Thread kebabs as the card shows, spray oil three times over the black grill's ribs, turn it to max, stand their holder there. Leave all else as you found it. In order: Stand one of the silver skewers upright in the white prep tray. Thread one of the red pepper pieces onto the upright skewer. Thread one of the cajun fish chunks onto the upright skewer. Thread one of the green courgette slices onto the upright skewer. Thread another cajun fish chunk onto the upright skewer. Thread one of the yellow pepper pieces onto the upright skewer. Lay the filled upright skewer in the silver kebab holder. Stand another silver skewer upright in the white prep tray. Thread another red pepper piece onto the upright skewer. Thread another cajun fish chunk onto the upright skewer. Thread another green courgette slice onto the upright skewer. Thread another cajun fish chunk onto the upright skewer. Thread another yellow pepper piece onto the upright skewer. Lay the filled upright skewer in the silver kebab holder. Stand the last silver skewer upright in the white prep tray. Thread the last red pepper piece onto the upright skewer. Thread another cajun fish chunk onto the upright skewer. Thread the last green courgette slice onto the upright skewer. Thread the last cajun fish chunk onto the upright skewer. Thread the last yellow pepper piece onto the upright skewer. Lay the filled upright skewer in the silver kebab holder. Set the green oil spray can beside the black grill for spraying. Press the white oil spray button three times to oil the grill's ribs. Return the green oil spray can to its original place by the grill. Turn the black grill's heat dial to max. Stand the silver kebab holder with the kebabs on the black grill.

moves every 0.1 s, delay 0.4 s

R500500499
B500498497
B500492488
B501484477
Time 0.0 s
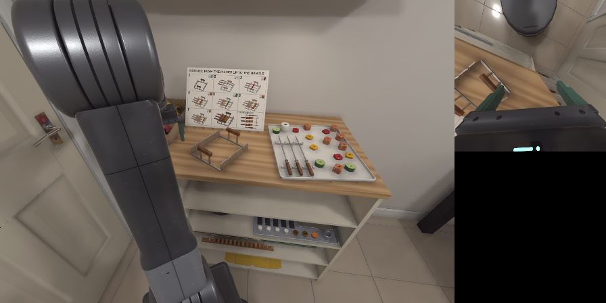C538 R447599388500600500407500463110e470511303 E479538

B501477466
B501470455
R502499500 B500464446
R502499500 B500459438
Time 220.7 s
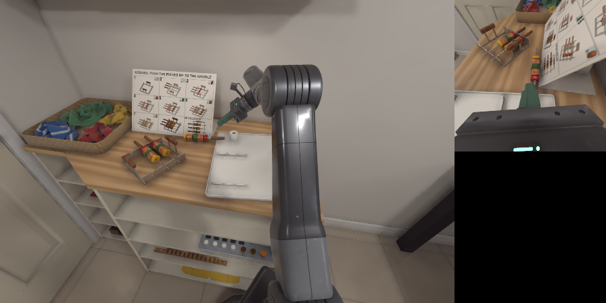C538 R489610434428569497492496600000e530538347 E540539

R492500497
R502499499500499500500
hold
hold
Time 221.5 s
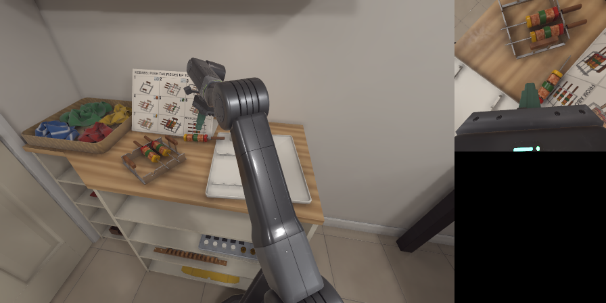C538 R470612428469593481441497581000e508545348 E540539

R522506508504519485500
R527509511505525481500
R530509512505527479500
R531509512504527479500
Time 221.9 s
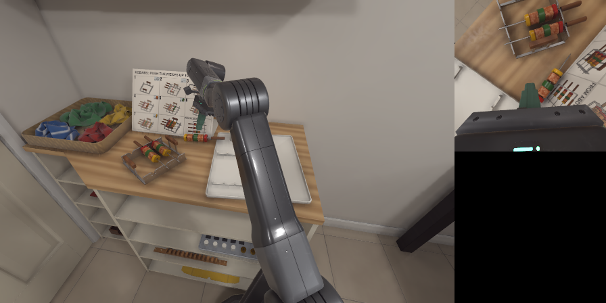C538 R471612428470594482444498583000e508545348 E540539

R527507509504523481500
R521506507504518485500
R515503504503513490500
R510502502502509493500
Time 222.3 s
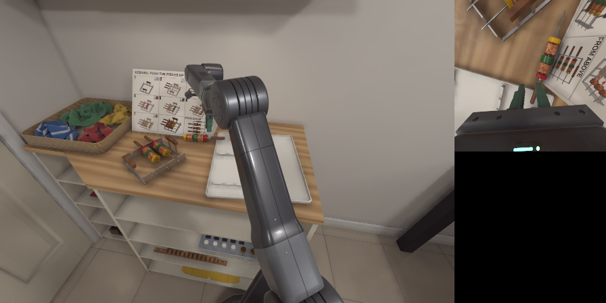C538 R482616433492600495476504597022e507544347 E540539

R505500500
hold
R501499499
hold
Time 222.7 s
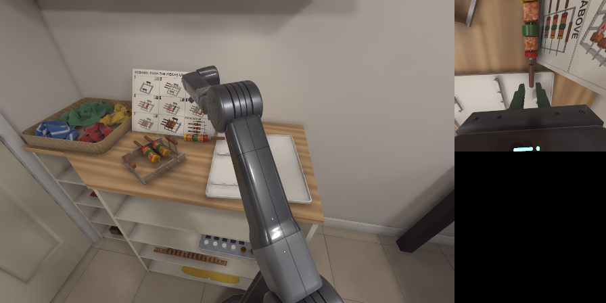C538 R491619437514599498506501600022e505547349 E540539

hold
hold
hold
R501503499500500503503
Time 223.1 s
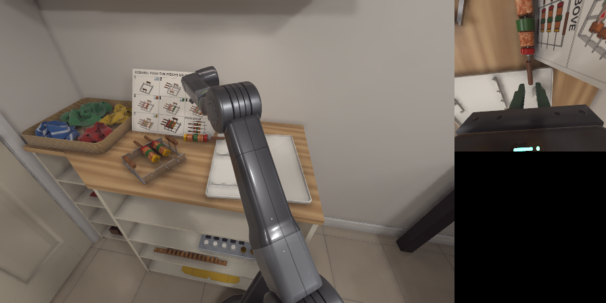C538 R493619437517599499510500600022e505547349 E540539

R501509499500501507500
R502515498501501510500
R501520498502500511500
R501520498501500508496
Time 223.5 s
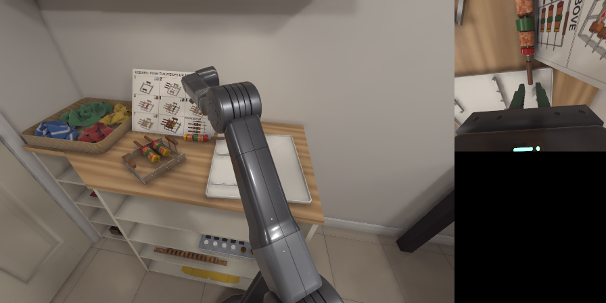C538 R493619437517599499509500600022e505547349 E540539

R501518499500500504500
R500514499
R500509499500500500506
hold
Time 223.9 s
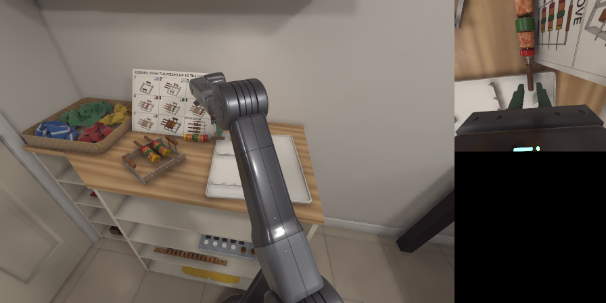C538 R493626437504600500510500599025e508545349 E540539

hold
R501499499501500500479
hold
hold
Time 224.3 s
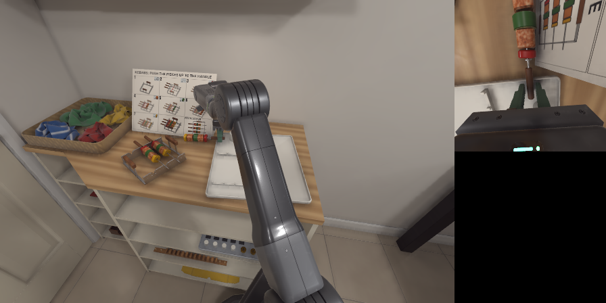C538 R493633437500600500510500599021e509546350 E540539

hold
hold
hold
R499494498500500503500
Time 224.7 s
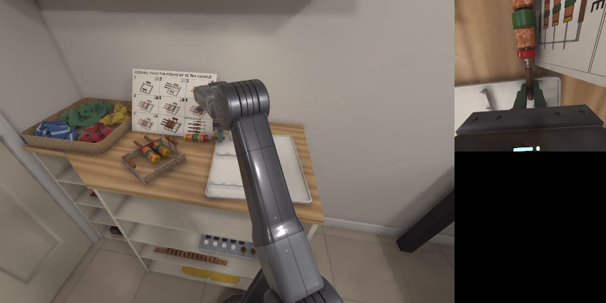C538 R493633437500600500510500599012e509546350 E540539

R498488497500500507500
R498483497501500509500
R498481497501500510500
R497484498501501509500
R498488498501501506500
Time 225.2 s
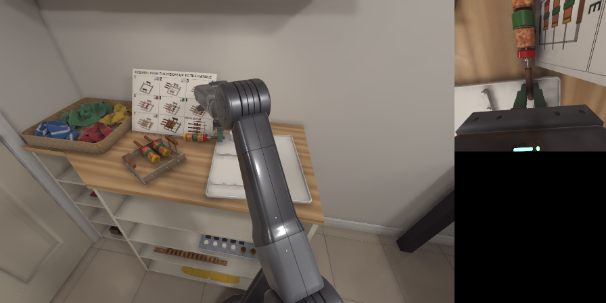C538 R493632437497600500510500599012e509546350 E540539

R499494498501500503500
R500497499
R500498499500500501500
hold
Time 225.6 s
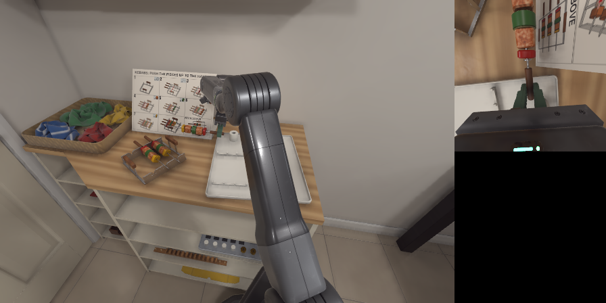C538 R492625436485599502511500599012e513541347 E540539

hold
R497497497501500505500
R494495495501500511500
R491491493502500517500
